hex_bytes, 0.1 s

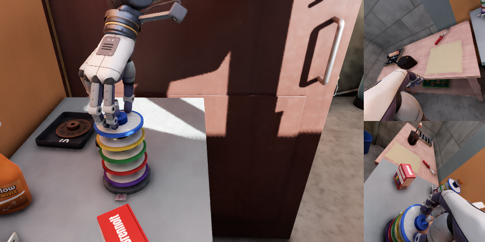R -120 251 440, -1 100 -3, -35 -3 -93, 45, tips 15 17 124, 23 77 125, 6 77 125, -10 42 59, -21 39 53. L 246 194 -19, 0 100 0, 85 0 53, 96, tips 15 12 123, 21 -106 124, 4 -106 125, -13 -107 122, -28 -104 102. Base. Camera 410, -1 52 85, 100 1 0

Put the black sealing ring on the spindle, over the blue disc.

80080080080080080087A80080080080080080080080080080180C8047FA80681C800800800800800800000800800800800800800800800800800800800800800800800800800
